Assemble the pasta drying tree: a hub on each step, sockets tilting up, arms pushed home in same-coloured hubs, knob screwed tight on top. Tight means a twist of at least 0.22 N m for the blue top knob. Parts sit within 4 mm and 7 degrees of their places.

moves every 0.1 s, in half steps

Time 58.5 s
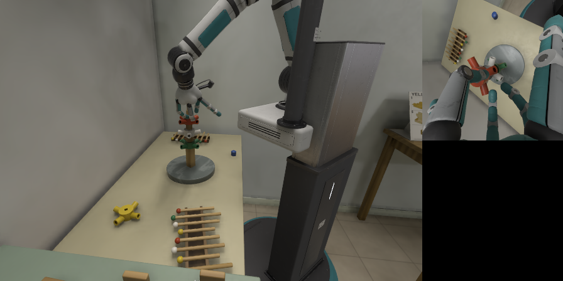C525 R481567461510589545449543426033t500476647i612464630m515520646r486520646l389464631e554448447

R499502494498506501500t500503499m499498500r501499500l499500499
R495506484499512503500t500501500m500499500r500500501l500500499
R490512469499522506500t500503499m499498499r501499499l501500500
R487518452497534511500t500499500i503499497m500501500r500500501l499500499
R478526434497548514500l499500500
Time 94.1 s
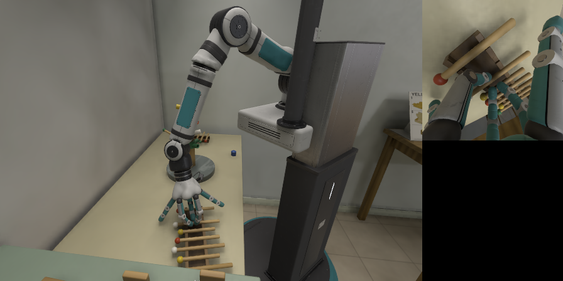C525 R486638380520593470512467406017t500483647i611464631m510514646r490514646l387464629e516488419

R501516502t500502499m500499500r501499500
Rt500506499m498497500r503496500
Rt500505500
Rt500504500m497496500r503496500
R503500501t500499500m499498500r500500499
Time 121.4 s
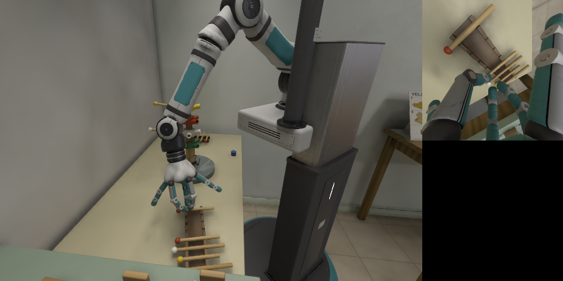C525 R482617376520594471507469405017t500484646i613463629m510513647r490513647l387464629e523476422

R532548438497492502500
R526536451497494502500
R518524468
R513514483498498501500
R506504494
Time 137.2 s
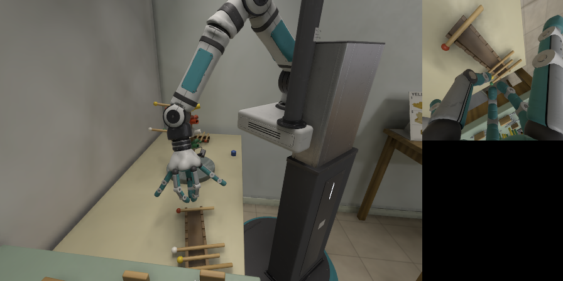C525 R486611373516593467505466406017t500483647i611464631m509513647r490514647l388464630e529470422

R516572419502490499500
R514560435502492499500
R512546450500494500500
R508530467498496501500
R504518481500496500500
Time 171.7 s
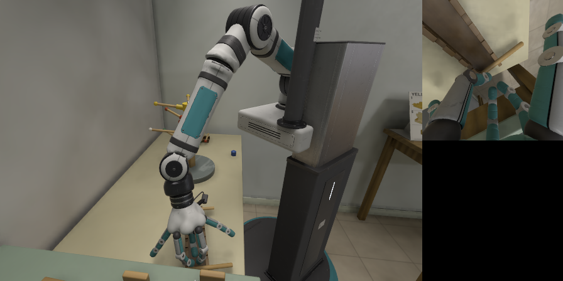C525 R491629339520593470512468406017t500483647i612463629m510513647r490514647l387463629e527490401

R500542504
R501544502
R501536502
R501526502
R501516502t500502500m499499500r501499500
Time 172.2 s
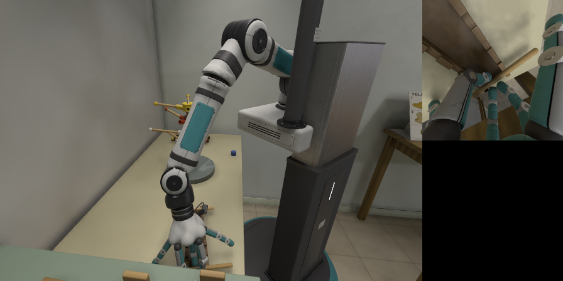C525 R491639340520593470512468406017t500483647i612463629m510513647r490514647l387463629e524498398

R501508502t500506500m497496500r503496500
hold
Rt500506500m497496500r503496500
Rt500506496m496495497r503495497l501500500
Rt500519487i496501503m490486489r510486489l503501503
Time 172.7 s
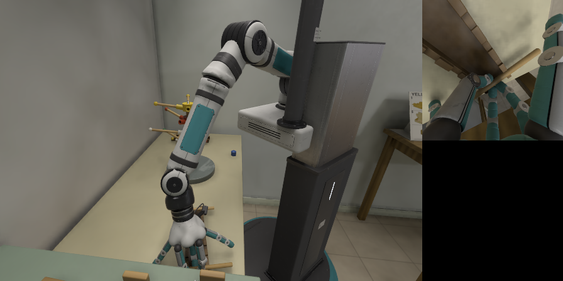C525 R491640340520593470512468406010t500488647i612463629m508511647r492511647l388463630e524499398

Rt500529477i494502505m484477480r516478480l506502505
Rt500531474i494502505m483476477r517476478l506502505
Ri494502505m484476478l507503506
R501496502i494502505r515477480l506502505
R501488502t500530476i494502504m485476479l506502505
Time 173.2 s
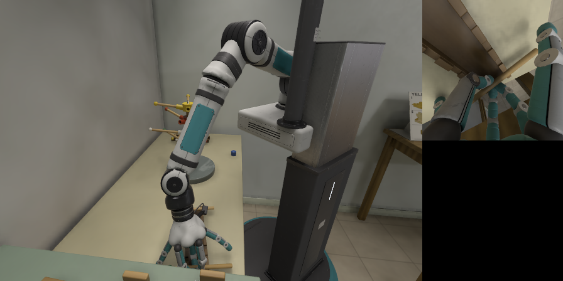C525 R491640340519594470512468406006t500490645i605466636m506510646r494510645l394466636e524499398

R501478502i494502504
R502464503i494502504l503501502
R498452508500498500500i493502504m485475479l502501501
R488444522500494504500i493502504
R478444540501490509500i493502504l502501501
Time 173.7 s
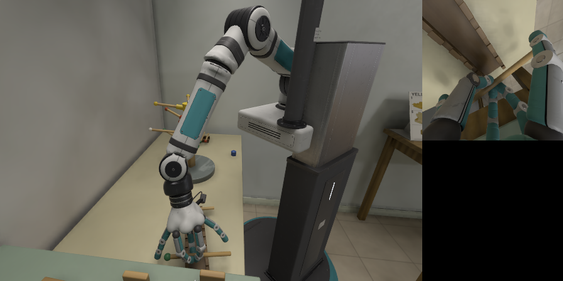C525 R489629343518594471516468406006t500490645i594469642m506510646r494510645l401468640e526491401

R469446557504486514500i495502503l505501503
R462450571508484516500i495502503
R452456589510482520500l505501503
R446462602515480524500
R443466609519480523500
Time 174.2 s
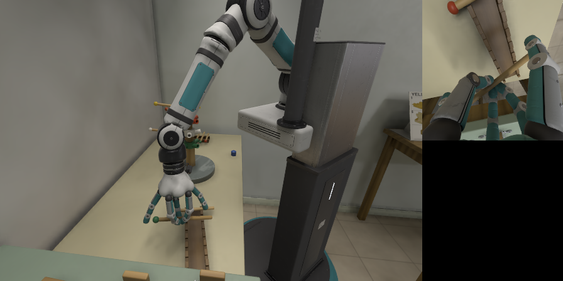C525 R478618362507598480533479408006t500490645i589471645m506510646r494510645l406469643e527478412

R441470610522480524500
R440472612522480524500
R440474612524480523500m486474478r514476480
R443474613524480523500
R446474614524480520500
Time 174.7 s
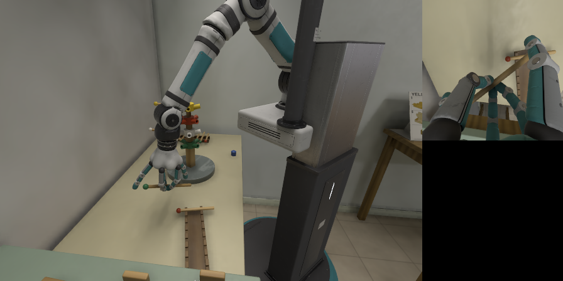C525 R460610395486599500553508416006t500490646i589471645m506510646r494510645l406469644e528470423

R448472617525480517500
R451474618523482514500
R458472618521484511500
R465472618520486509500
R473474608516488507500
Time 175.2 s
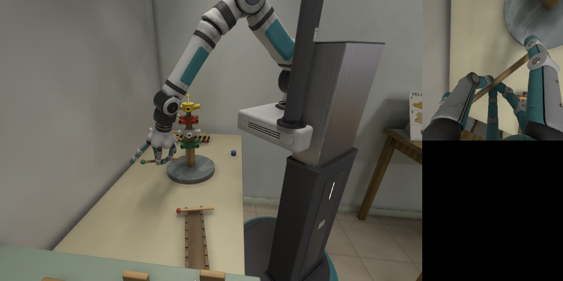C525 R448603427475596515564528428006t500490646i589471645m506510646r494510645l406469644e528466435

R480478593514490503500
R493488572511492503500
R506494555
R513500536503498501500
R515502521
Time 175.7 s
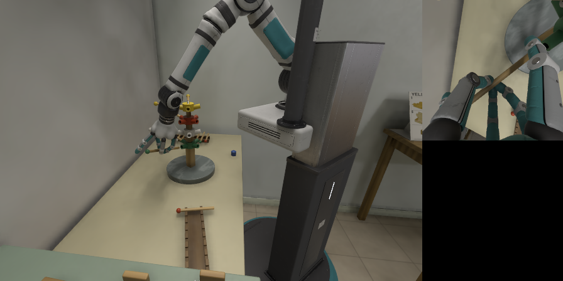C525 R448601443473594519567533433006t500490646i589471645m506510646r494510645l407469644e529463442

R511500510m487474478
hold
hold
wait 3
R503498498
hold
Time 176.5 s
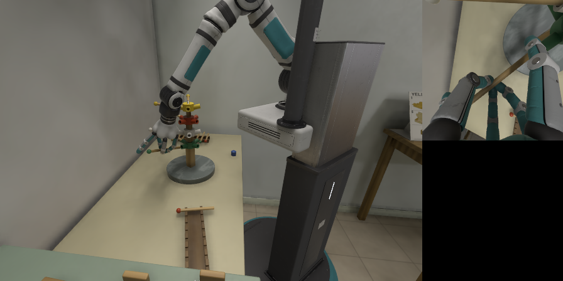C525 R449601443473594520567533433006t500490646i589471645m507510646r494510645l406469644e529463443

hold
Rm487473478r513476481
hold
R503500501
R501502502505504497500
R500504500507508493500
R501502502506506494500
R505500504
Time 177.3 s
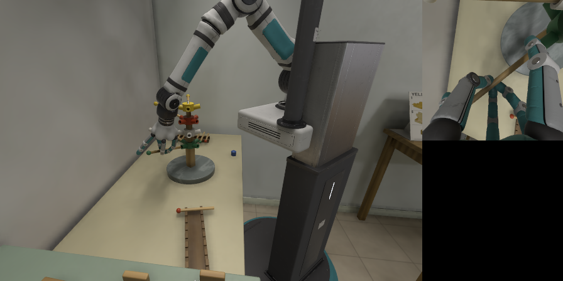C525 R448602443477594524566533432006t500490646i589471645m507510646r494509645l407469644e528465441

R508498505
R509500506
R507500507
R507500507
R508500509
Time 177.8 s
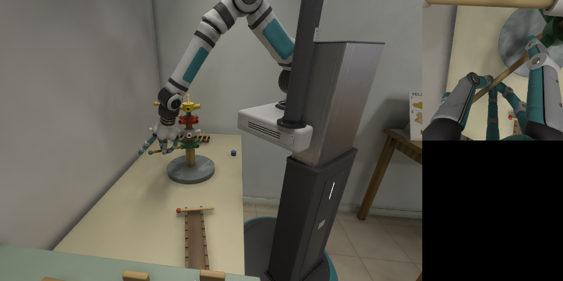C525 R450603445477594524566533432006t500490646i589471645m507510646r494509645l407469644e528464442

R510500508
R510500508
R509502506t500530476m488473478r512476481
R508502505
hold
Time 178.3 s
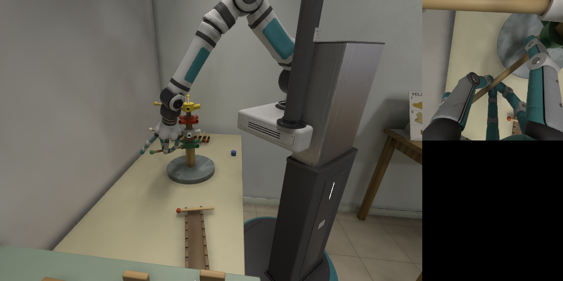C525 R451603446477594524566533432006t500489646i589471645m507510646r494509645l407469644e528464443

hold
R509500506
R512502511
R513502513
R513502513
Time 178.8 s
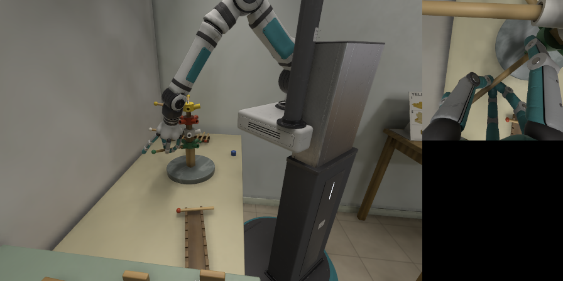C525 R453603448477594524566533432006t500489646i589471645m507510646r494509645l407469644e529463443

R513502513
R512504511
R510502508
R508500505
R507500503
R502498499
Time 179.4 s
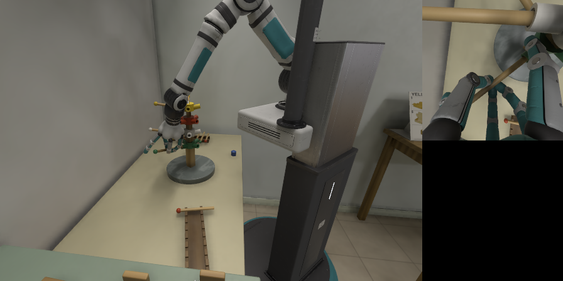C525 R454604449477594524566533432006t500489646i589471645m507510646r493509645l407469644e529463444

R500498496
R497498495
hold
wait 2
Rt500517489m493485490r506487492
Rt500501500m499500500r500499500
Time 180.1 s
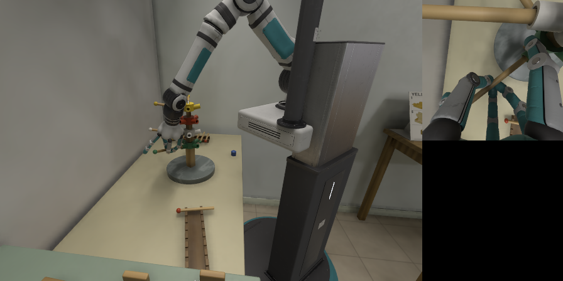C525 R453604449477594524566533432006t500489646i589471645m507510646r494509645l407469644e529463444

Rt500499500m500501500r500501500
hold
Rt500500499m500500499r499500499
R502498496t500500499m500500499r499500499
Rt500499499m501501499r498501499
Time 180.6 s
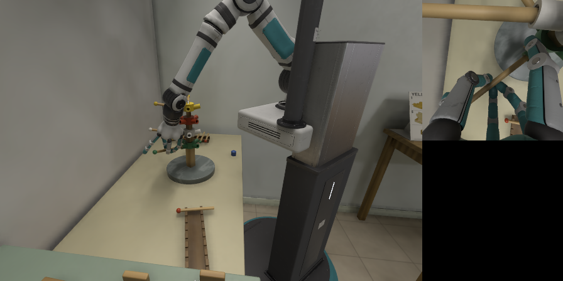C525 R453604449477594524566533432011t500486647i589471645m508512646r493511646l407469644e529463444

Rm501502499
Rt500499499m501501500r498501500
Rr499501500
R503496501r500500501
R502492499t500499501i510497495r500500501l492498495
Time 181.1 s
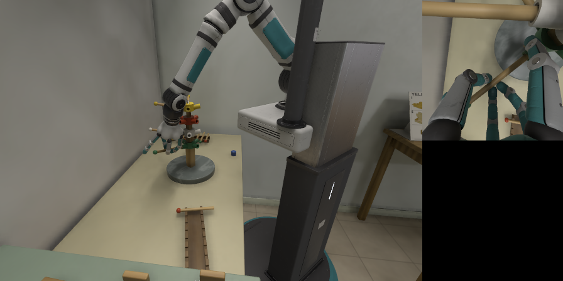C525 R453604448477594524566533432015t500485645i589471645m509513646r491513646l406469644e529463443

R501486494i515495491r499501501l489497493
R500480488t500499501i515495491m500501501l488496492
R499476484t500497500i513496491m501502500r498502500l490497492
R494470475i511496491m502502500l493498494
R488466470500504500500i509497493r499502500
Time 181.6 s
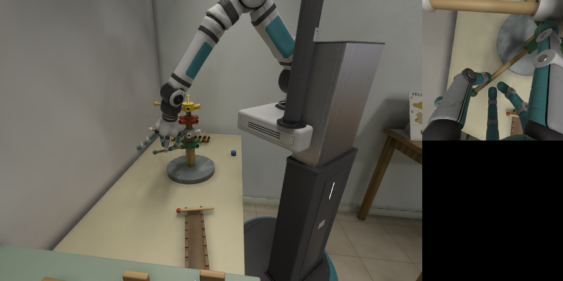C525 R452599445477594524566533432019t500482646i607466635m510514646r490514646l394466635e531461442

R489470467501516497500
R492480465501530497500
R494486464501544497500
R497490462502554499500t500501500m499500500r500499500l493498494
R505496462499564503500t500502499m499499499r501498499
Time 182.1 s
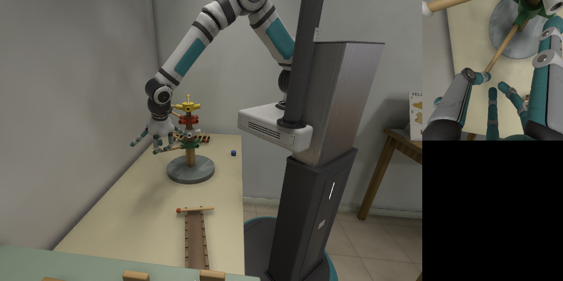C525 R450594434489594531537533413021t500482646i611464631m511515646r489515646l392465634e529464437

R512504462495572508500t500509495i499500500m495494496r505493496l496498496
R520510464494576513500t500501501i502499498m499499501r501499501l497499497
R524518466495576515500t500505498i501500499m497496498r503496498l500500499
R528520469493578516500t500511494i499500500m494492495r506492495l504501503
R529522470493578516500t500499501i503499497m501501501r499501501l499499499
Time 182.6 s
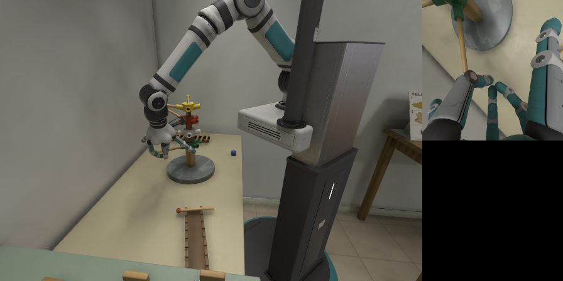C525 R456598425499595530467528410003t500492641i608465634m507508643r494508643l390464632e527468432

R531524471493578516500t500494504r497504503
R531526471493580516500i507498494l497499497
R532526473493580516500i504499496
R532526473494578513500t500499500
R534528474496578512500
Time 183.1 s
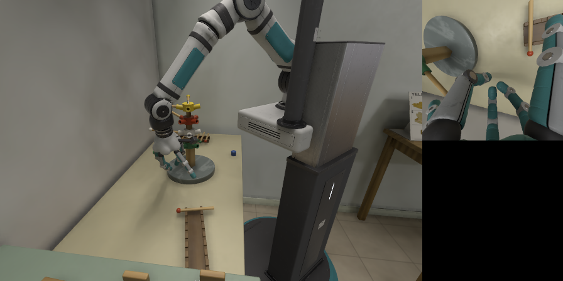C525 R464605417506597523412516455017t500483647i612464629m510513646r490513647l388463629e526470429

R534528474496580512500
R531528474497580511500
R530526472499580510500
R530528472498580508500
R531528474498580508500
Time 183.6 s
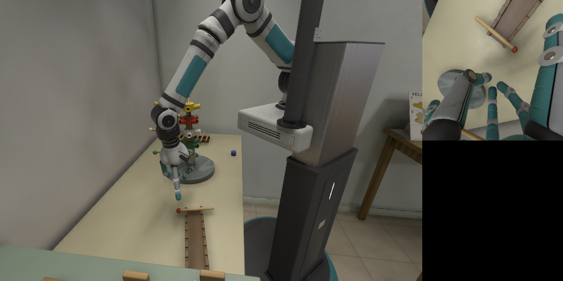C525 R472613409511598515404507527017t500484646i613464629m510513646r490513647l388463629e525472426

R531530474500580507500
R530530472501580506500
R529530470501580506500
R527530471502578503500
R524528474501574502500
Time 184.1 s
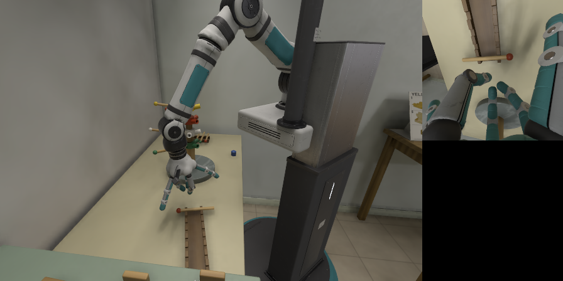C525 R480622401515599507447502585017t500484646i613464629m510513646r490513647l388463629e523476422

R523526476501566502500
R519520481501554502500
R515514486501542502500
R509510492500528500500
R507506496500516500500
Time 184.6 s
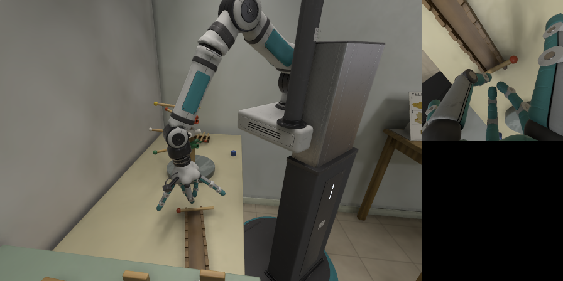C525 R483627396516599502485500599017t500484646i613464629m510513646r490513647l388463629e522478420

R503502498500508500500
hold
hold
hold
R501504502
R501514502
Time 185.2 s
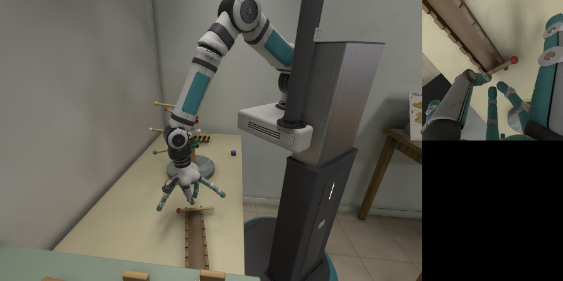C525 R484628396516599502487500599017t500484646i613464629m510513646r490513647l388463629e522479420

R503530501500502500500
R504540502
R504544502
R501538502
R500526500
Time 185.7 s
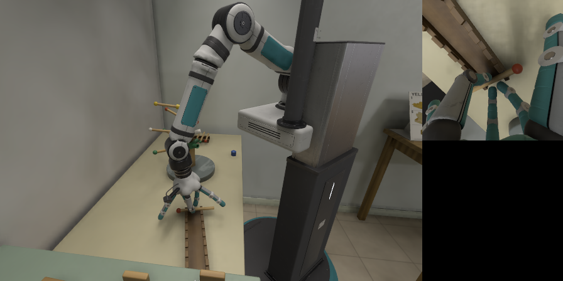C525 R484638396516599502488500599017t500484646i613464629m510513646r490513647l388463629e518486418

R501516502t500501500m499499500r501498500
R501506502t500505500m497497500r503496500
hold
Rt500505500m497496500r504495499
Rt500501500m500499500r501499499
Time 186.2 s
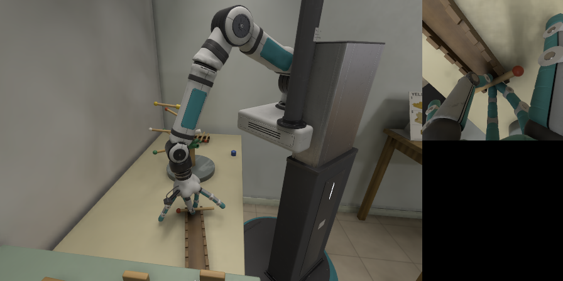C525 R484640396516599502488500599011t500487647i613464629m508511647r492511648l388463629e517488417

Rt500513492i497501503m494491494r507490493l501501501
Rt500525482i495501504m487482485r514481484l503501503
Rt500532473i494502505m483476478r518475477l505502504
Rt500530475i494502505l506502505
Ri494502505l506502505
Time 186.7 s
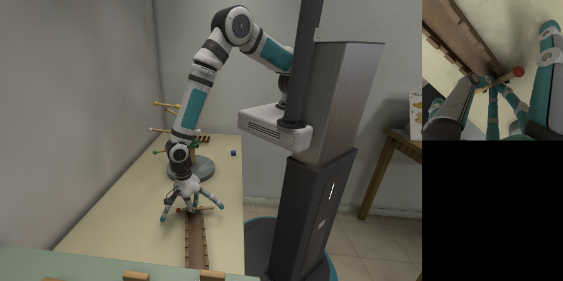C525 R484640396516599502488500599006t500490645i607465634m506510646r494510646l393465633e517488417

R501490502i494502505l506502505
R501480502i494502504r515475478l506502504
R501460502501500502500i494502504l506502504
R497444502504498502500t500529477i494502504l506502504
R486426508510494508500i493502504m485476479l506502504
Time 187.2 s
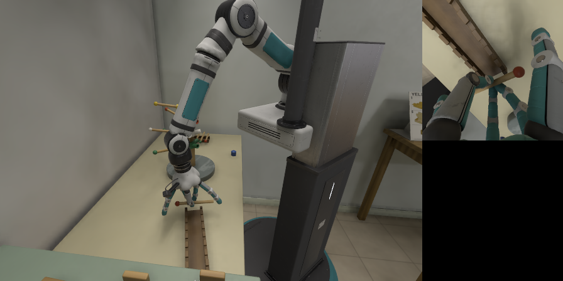C525 R483630397514599504487498599006t500490645i598468641m506510646r494510646l401468639e520482419

R476416518517490516500i493502504l506502503
R469412529523482521500i494502503l506502503
R462412538525474525500i495502503l505502503
R457410552525466529500
R452410563526460531500
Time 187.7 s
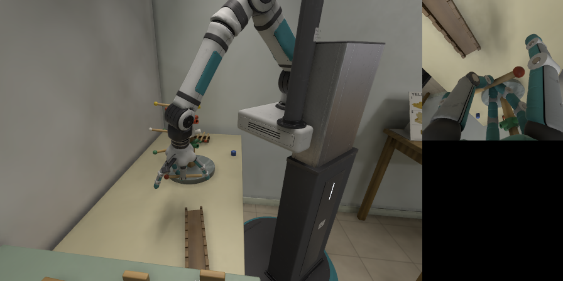C525 R472607408489596524468474591006t500490645i590471645m506510646r494510646l408470643e532467422

R449410569528458530500l503501502
R448412575530460529500
R448414579530466526500
R451418580528472523500
R454422578526482519500
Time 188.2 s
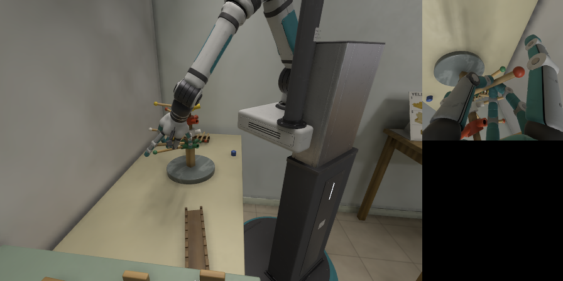C525 R459586426460584537453446570006t500490645i590471645m506510646r494510646l411471645e543456432

R458428576522488517500
R466440566518494514500
R477454554514496510500m486475479r514474479
R492472545510498508500
R506486536
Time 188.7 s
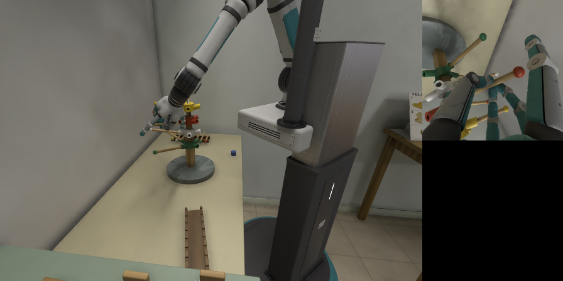C525 R450571443448572546456431558006t500489645i590471645m506510645r494510646l411471645e548451438

R512496528
R514500519501500502500
hold
R504500502
hold
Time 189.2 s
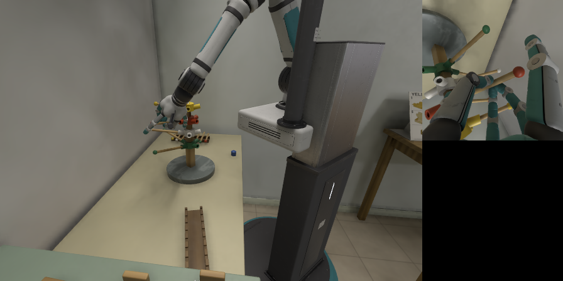C525 R452572446447571546456431557006t500489645i590471645m506510645r494510646l411471645e550450440

hold
R503498501
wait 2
R503500505501502497500
R505502511502502496500
R506500510
R508500509
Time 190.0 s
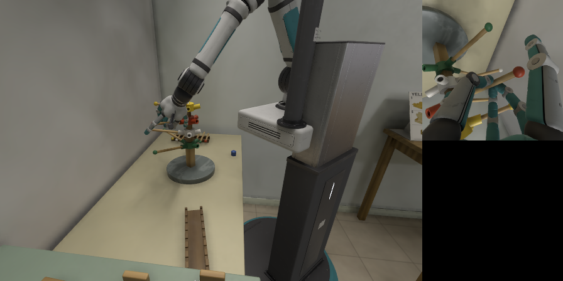C525 R453572448449572547455431557006t500489645i590471645m506510645r494510646l411471645e549451440

R507500507
R507500507
hold
R504498502
Rt500529477m486475478r513474478
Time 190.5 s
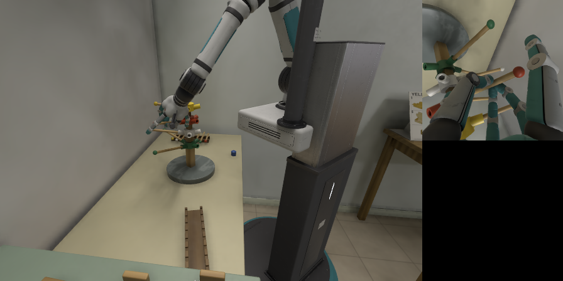C525 R454572449449572547455431557006t500489645i590471645m506510645r494510646l411471645e550450441

hold
hold
R506500506
R508502509
R508502509
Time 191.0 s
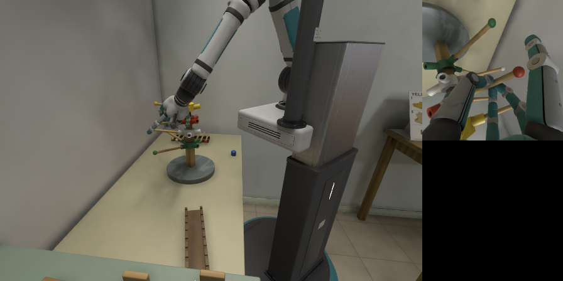C525 R455573450449572547455431557006t500489645i590471645m506510645r494510646l411471645e550450441

R510500508
hold
hold
R501500502
hold
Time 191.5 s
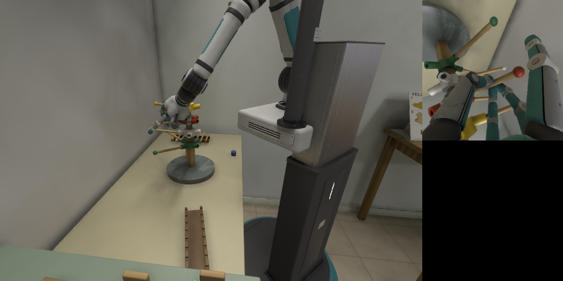C525 R455573451449572547455431557006t500489645i590471645m506510645r494510646l411471645e550450441

R504500502
R509500506m487474479r512473479
R513502513
R516502518
R516502518
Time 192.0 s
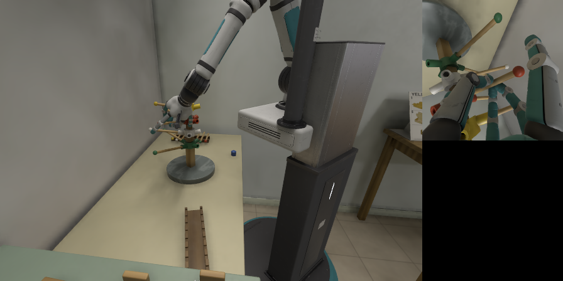C525 R457573453449572547455431557006t500489646i590471645m506509645r494509646l411471645e551449442

R512502511
R506500506
R504500502
R501498502
R499498498
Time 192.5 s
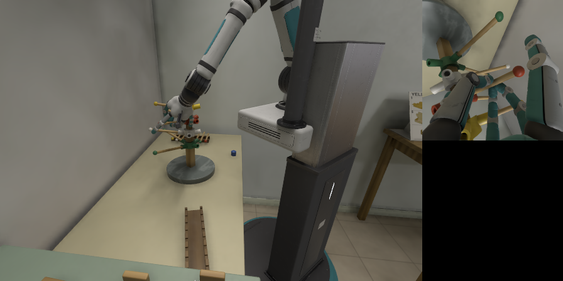C525 R458574453449572547455431557006t500489646i590471645m507509645r494509646l411471645e552449443

R497496495
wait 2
R499498498
hold
Rt500523483m489481485r511480485
R501498497498502501500t500508496m496493496r503492496
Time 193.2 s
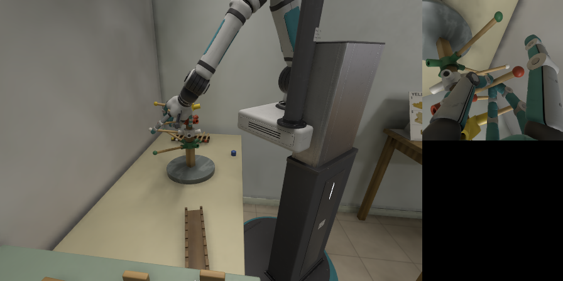C525 R457573453449572548455431557006t500489646i590471645m506509645r493509646l411471645e551449442

Rt500499500m501500500r500501500
hold
Rt500500499m501501499r500500499
R500496500t500500499r500500499
Rt500499499m501502499r499501499
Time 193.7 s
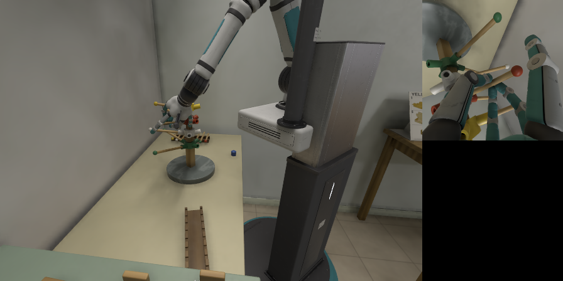C525 R457573453449572547456431558011t500486646i590471645m507511645r492511646l411471645e551450442

Rt500499499m501502500
Rt500499499
Rm501500500
hold
Ri502499499l498499499
Rt500500501i512496493m501501501r499501501l488496493
R503494498t500499501i516495490l487495492
R505490492502498499500i516495489l485495490
